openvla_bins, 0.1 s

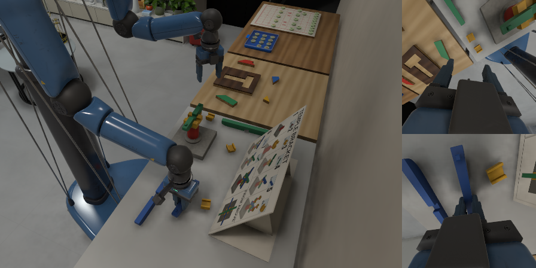R -62 222 901, -2 69 72, 87 36 -33, 17. L 31 -230 1110, -2 70 72, -93 25 -27, 70. Base. Camera 842, 2 -70 -72

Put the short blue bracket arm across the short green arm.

130 116 129 128 137 137 23 128 128 128 128 128 128 189 128 128 128
